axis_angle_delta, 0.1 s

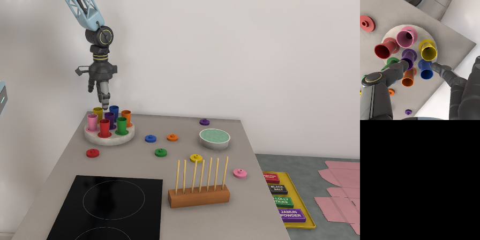R 518 311 141, 2 0 -100, -14 99 0, 52, tips 0 -39 176, 30 122 160, 0 37 178, -30 123 158. Camera 452 -1009 687, 27 86 -43, 96 -27 7

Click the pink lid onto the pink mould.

position: 3.8 -3.5 0.4; rotation: 0.36 -0.24 -0.90 1.1; gripper: 5.3; thumb: 0.0 -0.1 0.0; index: 0.0 0.3 -0.3; middle: 0.0 0.0 0.0; ring: 0.0 0.1 -0.1
